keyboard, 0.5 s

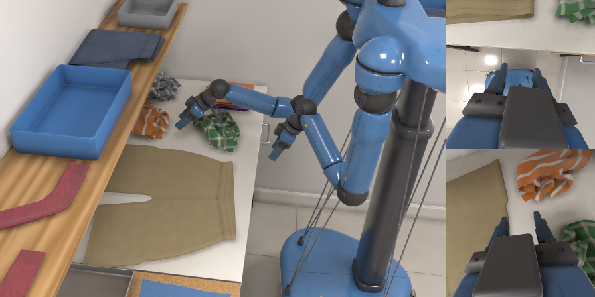R -142 1215 1727, -66 74 11, 17 0 99, 54. L 209 1214 1542, -40 91 11, 25 0 97, 54. Base. Camera 2083, 1 62 79, 100 -2 0

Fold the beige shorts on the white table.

R> f11 L> f10
